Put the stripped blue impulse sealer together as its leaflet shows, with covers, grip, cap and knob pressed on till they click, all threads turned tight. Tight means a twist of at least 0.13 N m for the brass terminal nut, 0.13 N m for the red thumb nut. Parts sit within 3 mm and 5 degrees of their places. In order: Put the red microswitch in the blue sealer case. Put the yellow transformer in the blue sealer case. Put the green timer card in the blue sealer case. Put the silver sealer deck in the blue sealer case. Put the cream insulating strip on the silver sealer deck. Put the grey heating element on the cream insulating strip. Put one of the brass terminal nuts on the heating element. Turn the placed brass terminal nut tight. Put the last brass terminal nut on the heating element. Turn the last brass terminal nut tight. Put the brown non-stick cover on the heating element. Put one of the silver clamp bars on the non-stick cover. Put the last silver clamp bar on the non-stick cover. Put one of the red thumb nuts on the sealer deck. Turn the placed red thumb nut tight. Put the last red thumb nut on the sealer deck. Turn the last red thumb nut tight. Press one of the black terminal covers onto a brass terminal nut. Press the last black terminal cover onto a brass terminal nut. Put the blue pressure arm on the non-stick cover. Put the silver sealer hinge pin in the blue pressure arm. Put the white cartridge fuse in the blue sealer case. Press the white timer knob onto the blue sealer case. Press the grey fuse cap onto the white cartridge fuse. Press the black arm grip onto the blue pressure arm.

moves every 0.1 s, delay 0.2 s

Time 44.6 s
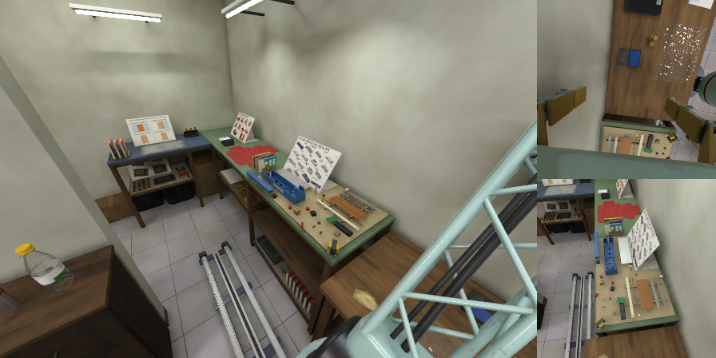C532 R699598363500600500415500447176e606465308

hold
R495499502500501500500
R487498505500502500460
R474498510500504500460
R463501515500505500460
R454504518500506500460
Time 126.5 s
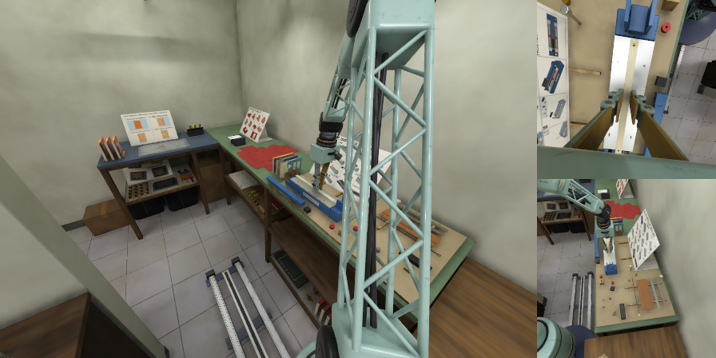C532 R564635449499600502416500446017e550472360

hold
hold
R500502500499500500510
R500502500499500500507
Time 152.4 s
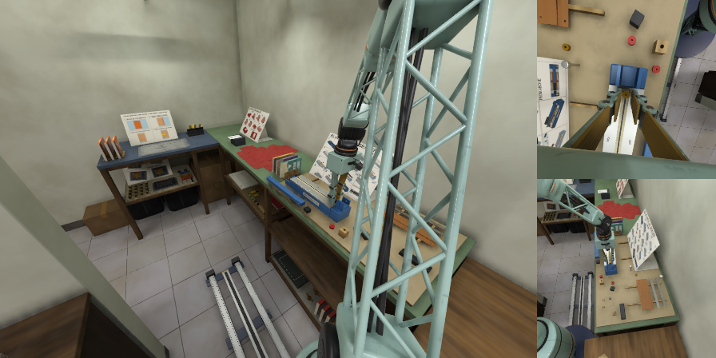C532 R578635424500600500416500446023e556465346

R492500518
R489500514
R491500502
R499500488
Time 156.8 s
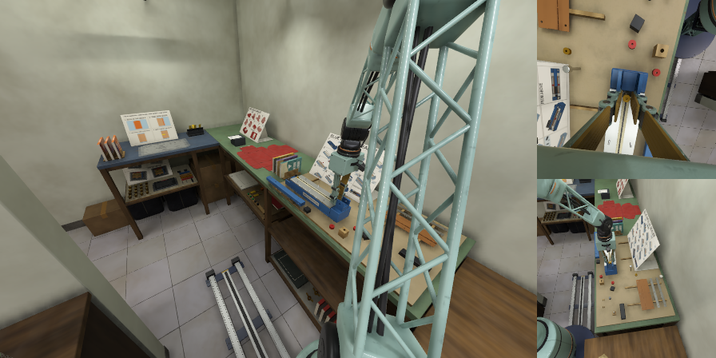C532 R580635424500600501415500447023e558464346

R490501516
R493500504
R501500490
R508500483
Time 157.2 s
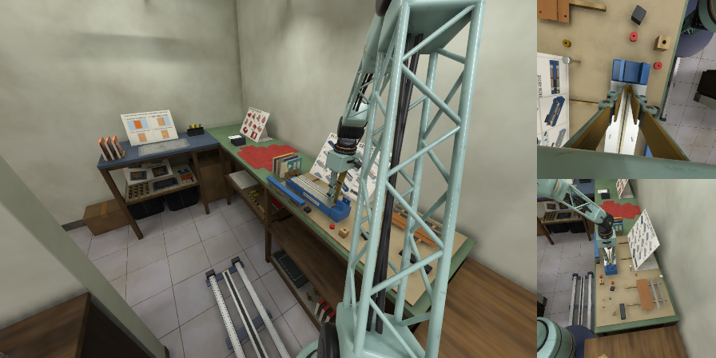C532 R577635428500600499415499447022e557466349

R512499489
R509499500
R500501513
R493501519
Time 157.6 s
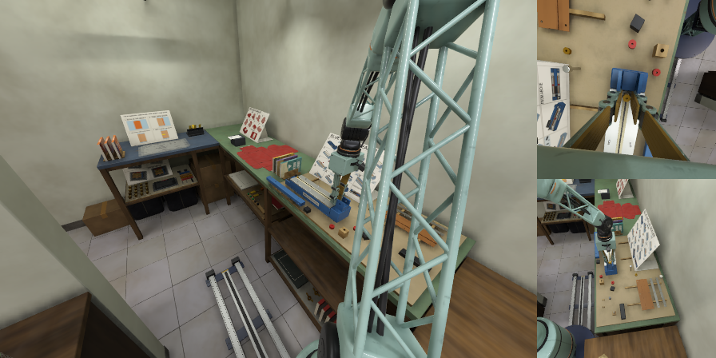C532 R580635424500600500415500447023e558464346

R490501516
R493500504
R501500490
R508500483
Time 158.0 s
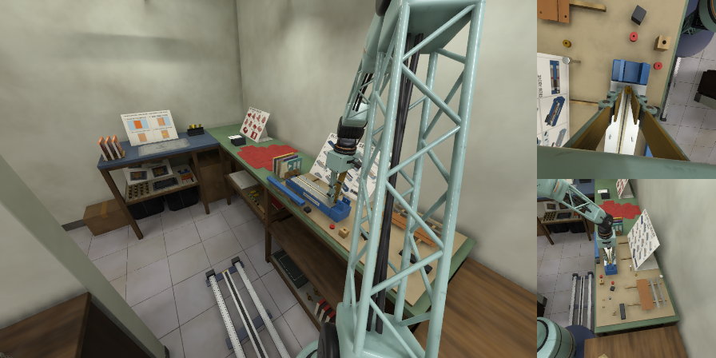C532 R577635428500600499415500447022e557466349

R512499488
R509499500
R500500513
R493501520
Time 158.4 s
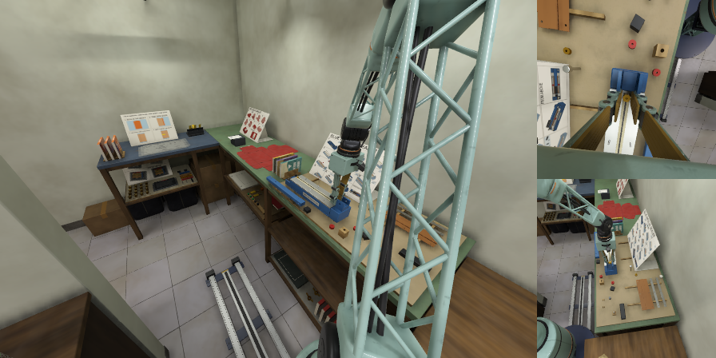C532 R580635424500600501415500447023e558464346

R490501515
R493500504
R501500490
R508500483
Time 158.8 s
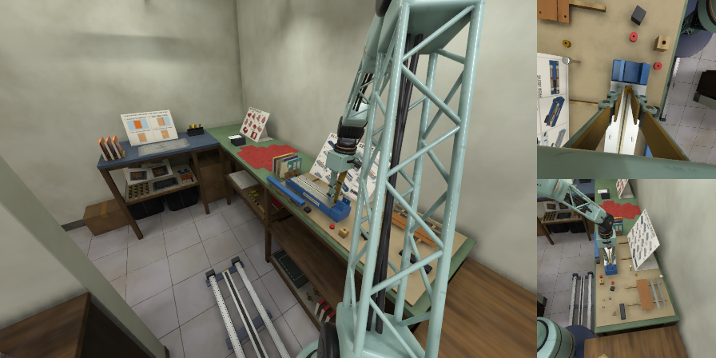C532 R577635428500600499415499447022e557466349

R512500489
R510499499
R506501504
R504501503
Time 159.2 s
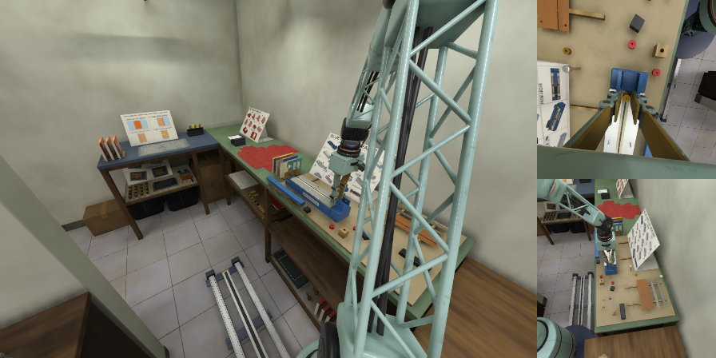C532 R580635424500600500415500447023e558464346

hold
hold
R496501512
R489500520
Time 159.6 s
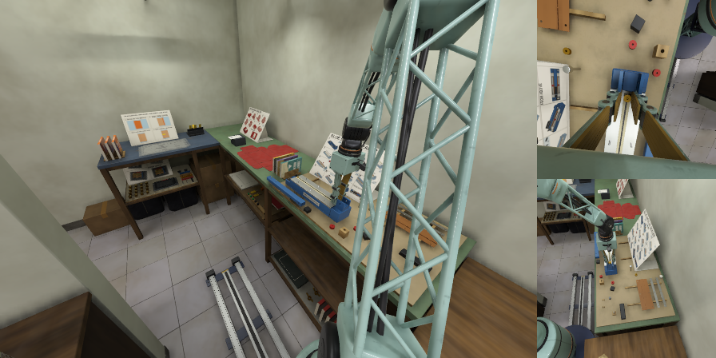C532 R581635424499600499415499447024e559465346

R487500516
R491500503
R500500489
R508500483
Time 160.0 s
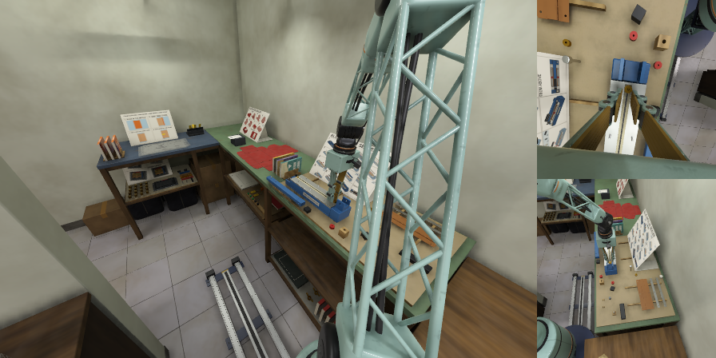C532 R577635428500600499415499447022e556466349

R512500487
R509500498
R500500512
R491500518
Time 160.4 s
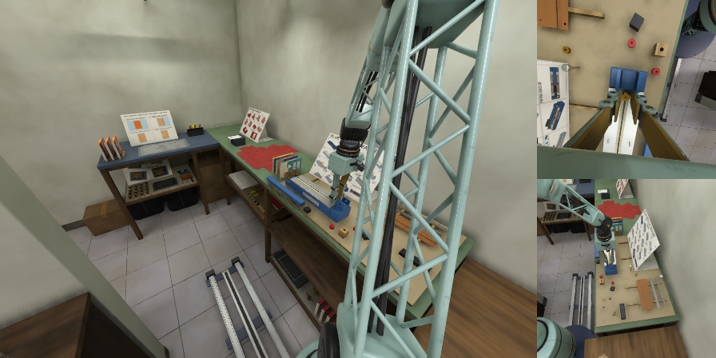C532 R580635424500600501415500447022e557464346

R489500515
R492500502
R500500488
R508500482
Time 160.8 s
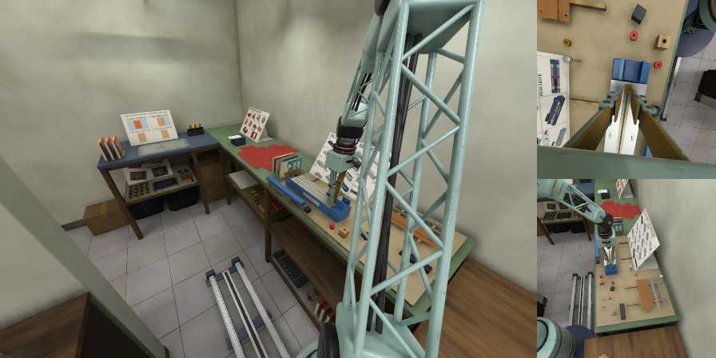C532 R577635429500600499415500447022e556466349

R512500487
R508500498
R500500512
R492500518
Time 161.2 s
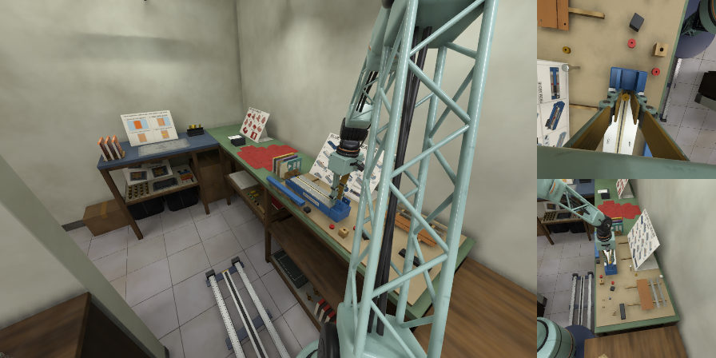C532 R580635424500600501415500447022e557464346

R489500515
R491501503
R499501489
R508500482
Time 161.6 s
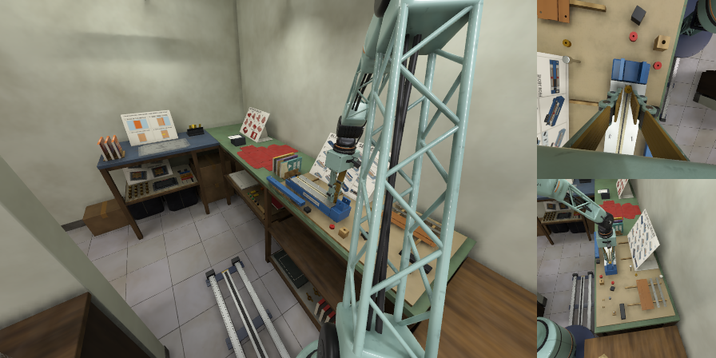C532 R577635429500600498415499447022e557467349

R512500486
R509499498
R501500512
R492500518
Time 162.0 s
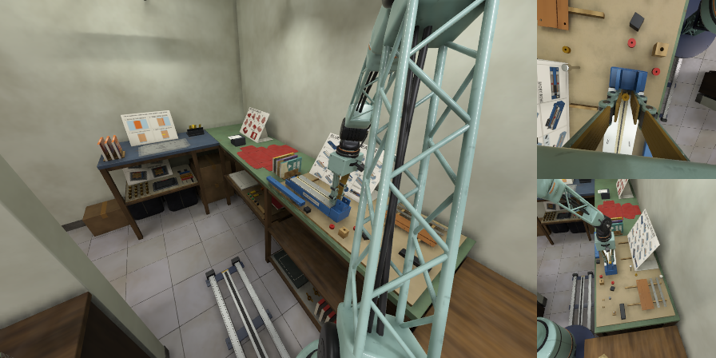C532 R580635424500600501416501446022e557464346

R489500514
R491500504
R499500489
R509500482
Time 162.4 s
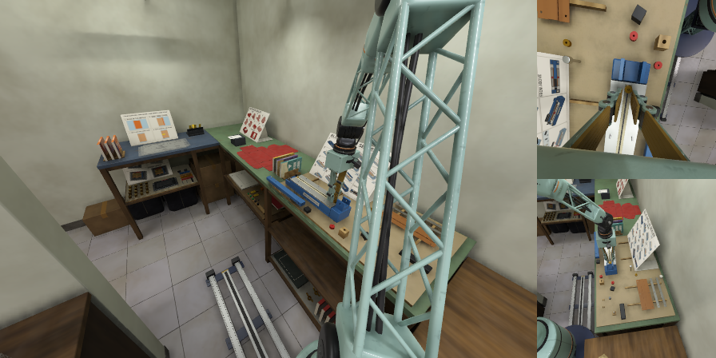C532 R577635429500600499415499447022e556466349

R513500485
R510500496
R506500503
hold
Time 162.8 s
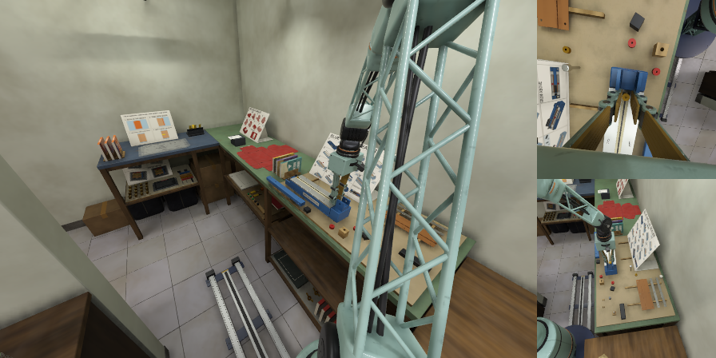C532 R580635424500600501416501446022e557464345

hold
R497500506501493499500
R493500510501486500500
R493500509500482500500
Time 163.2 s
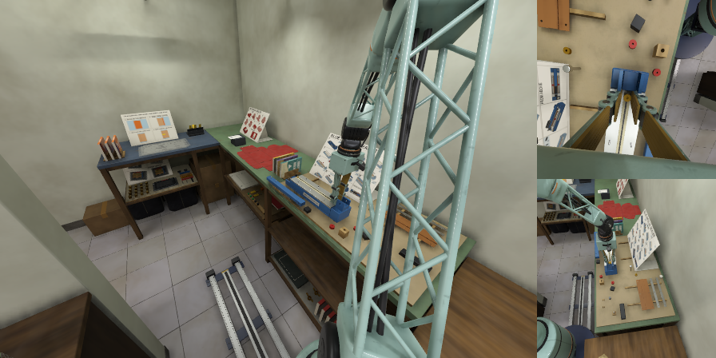C532 R580635424499600499416499446023e558465346

R497500504500482500500
R499500501501482500500
R499500500501481500500
R499500499501481500500
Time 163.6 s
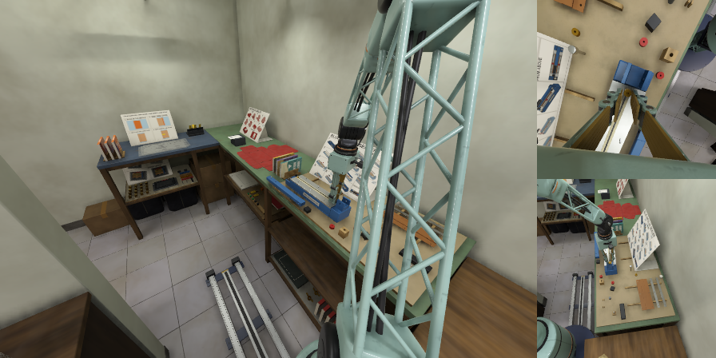C532 R578635426499600499432499427023e557466348

R500500499500483499500
R500500500500489499500
hold
hold
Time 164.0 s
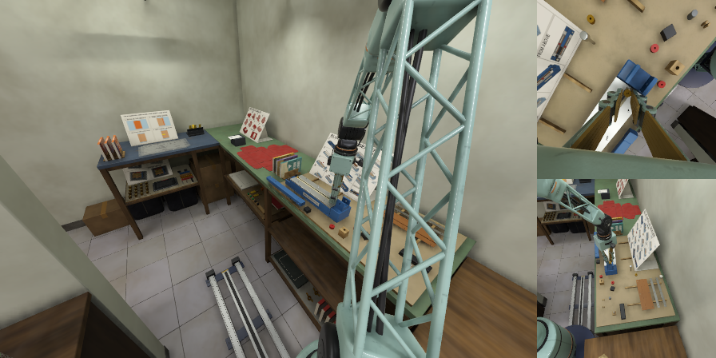C532 R578635426500600500452500412022e557465347

R500500500500500500478
hold
hold
R501499502
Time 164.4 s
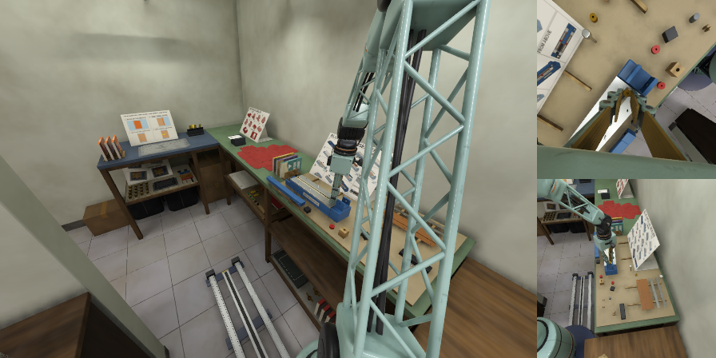C532 R577635426500600500453500412018e556465347

hold
hold
R501499503501508500500
R502499503501516500500
R502499504500520500500
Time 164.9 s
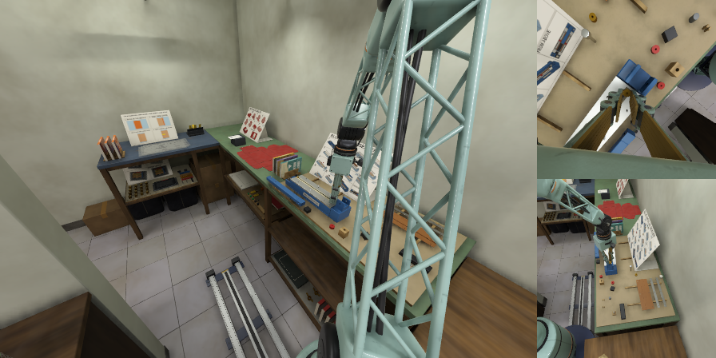C532 R577635426500600500453500412017e556465347

R502499504500521500500
R503499504501521500500
R503499504502520500500
R503499504501520499500
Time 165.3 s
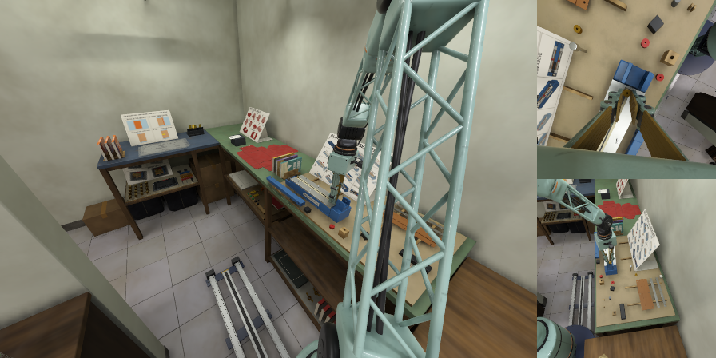C532 R578635426500600499430499428017e557466348

R503499504500521499500
R504499504500521499500
R504499504501521499500
R504499504502521499500
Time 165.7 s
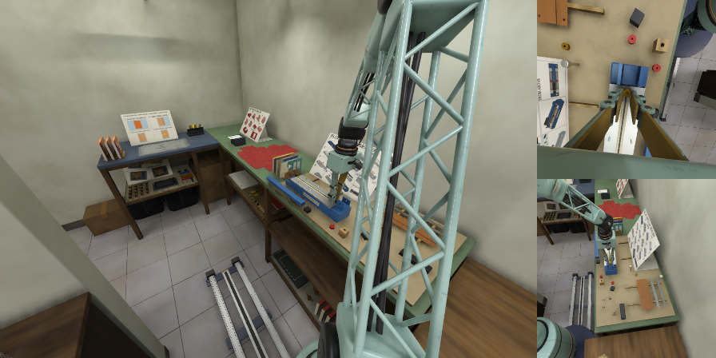C532 R578635427499600499413499450018e557466348

R505499503501519499500
R504499503501512499500
hold
hold
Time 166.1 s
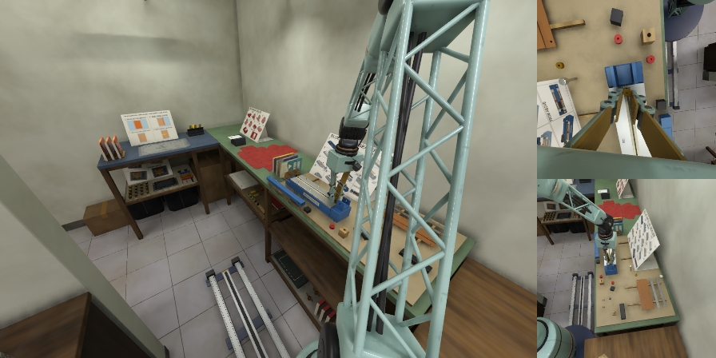C532 R579635427499600499403499476018e558466348

R504499502501500499510
R503499502501500499504
hold
hold
R502500501
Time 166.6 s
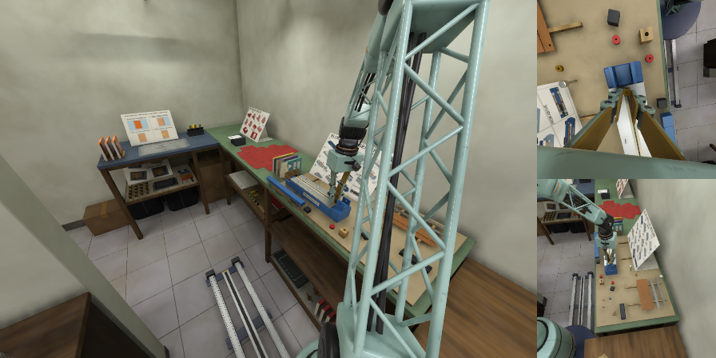C532 R579635427499600499403499477020e558466348

hold
hold
R503490501
R506479501501501500500
R515467501501504499500
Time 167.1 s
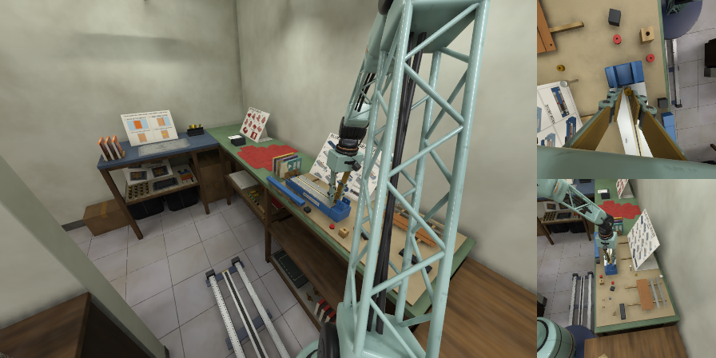C532 R579635427500600500403500477023e558466348

R525462500500507500504
R538467502499511500500
R549476502499515500500
R555491503499517500500
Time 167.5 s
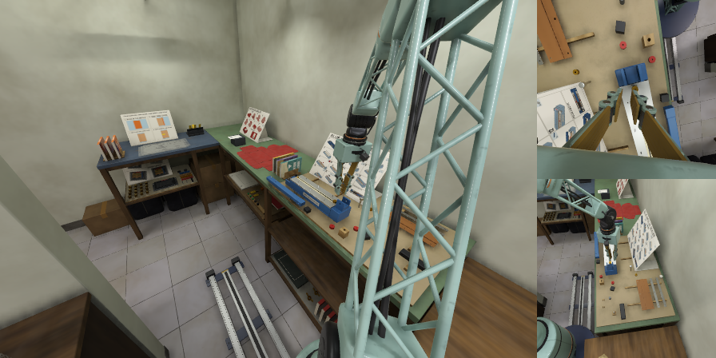C532 R586622428500600501401500484022e558462341

R557501502499517499500
R557513502500517499500
R554522502500516499500
R548533502500515498500
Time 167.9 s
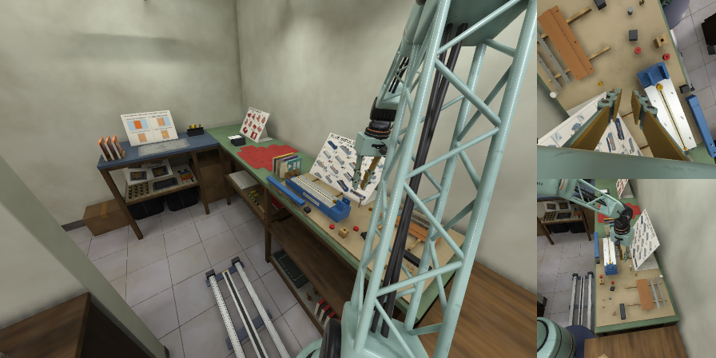C532 R609618429499600500400499508026e568464341

R541540502500513498500
R529544501500509498500
R520542500501506498500
R510533500
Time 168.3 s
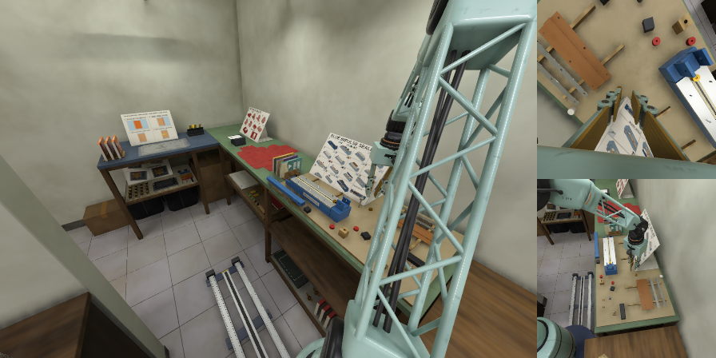C532 R627632430498600499404498527026e581472349

R504523499
R500513500
R500509500
hold
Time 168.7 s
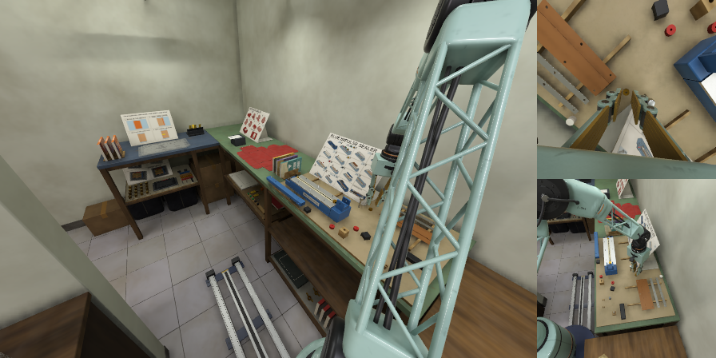C532 R631644430499600500405499531026e587479355

hold
hold
hold
hold
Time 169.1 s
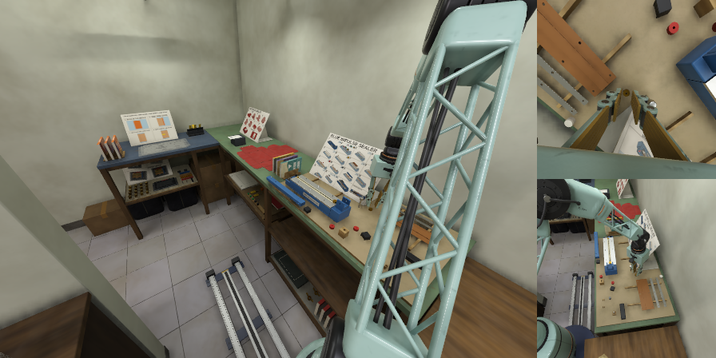C532 R631645430500600500405500530026e588479356

R500506500500500500497
R500512500
R500515501
R500513501
R499509500
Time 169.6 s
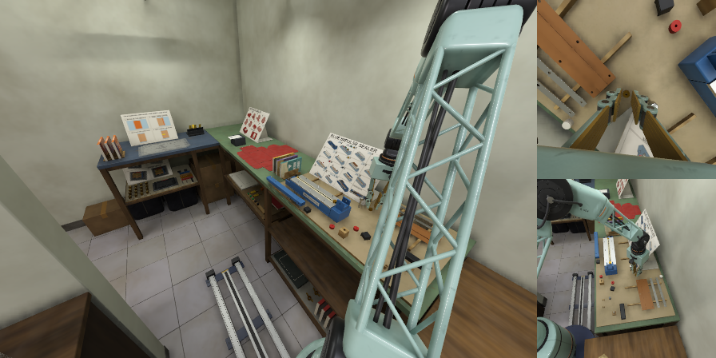C532 R631649430500600500405500530023e588480357

R500507499
R500503499
hold
hold
